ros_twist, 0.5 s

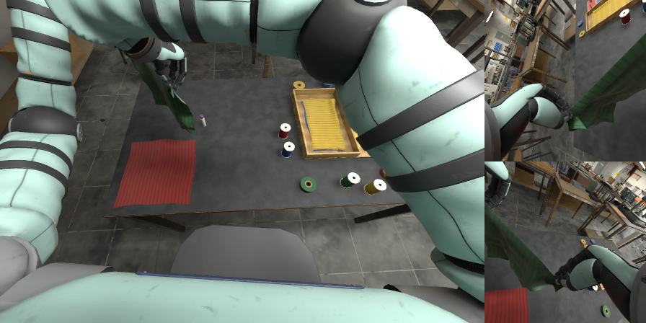R 479 188 298, 1 24 -97, 77 -62 -15, 0, tips 13 33 105, 18 40 105, 3 38 105. L 614 332 297, 0 24 -97, -77 62 16, 0, tips 14 -40 102, 17 -49 104, 3 -41 105. Base. Camera 143 6 582, 44 3 -90, 5 -100 -1

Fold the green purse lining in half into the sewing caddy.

right_twist: {linear: {x: -0.001, y: 0.001, z: 0.000}, angular: {x: 0.00, y: 0.00, z: 0.00}}
right_gripper: {position: 0.000}
right_thumb: {thumb_x: 0.000, thumb_y: 0.000, thumb_z: 0.000}
right_index: {index_x: 0.000, index_y: 0.000, index_z: 0.000}
right_middle: {middle_x: 0.000, middle_y: 0.000, middle_z: 0.000}
left_twist: {linear: {x: -0.001, y: 0.001, z: 0.000}, angular: {x: 0.00, y: 0.00, z: 0.00}}
left_gripper: {position: 0.000}
left_thumb: {thumb_x: 0.000, thumb_y: 0.000, thumb_z: 0.000}
left_index: {index_x: 0.000, index_y: 0.000, index_z: 0.000}
left_middle: {middle_x: 0.000, middle_y: 0.000, middle_z: 0.000}
cmd_vel: {linear: {x: 0.005, y: -0.005}, angular: {z: -0.091}}
